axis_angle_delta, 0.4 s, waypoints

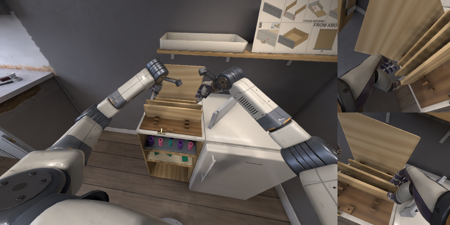R 672 77 198, -8 36 -93, 97 22 0, 29, tips 15 25 124, 21 68 125, 4 69 125, -12 69 122, -28 71 109. L 617 312 197, -7 31 -95, -98 -22 0, 34, tips 15 -22 124, 21 -71 126, 3 -72 125, -13 -72 121, -27 -74 109. Base. Head 22 43. Camera 126 34 576, 68 27 -68, 37 -93 0

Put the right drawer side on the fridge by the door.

right position: 0.1 -0.2 0.0; rotation: 0.99 0.10 0.01 0.2; gripper: 2.9; thumb: 0.0 0.0 0.0; index: 0.0 0.0 0.1; ring: 0.0 0.0 0.0; little: 0.0 0.0 0.0
left position: 0.1 -0.2 0.0; rotation: 0.92 0.38 0.11 0.3; thumb: 0.0 0.0 0.0; ring: 0.0 0.0 0.0; little: 0.0 0.0 0.0
base: -0.3 0.8 0.5
head: -0.1 0.0
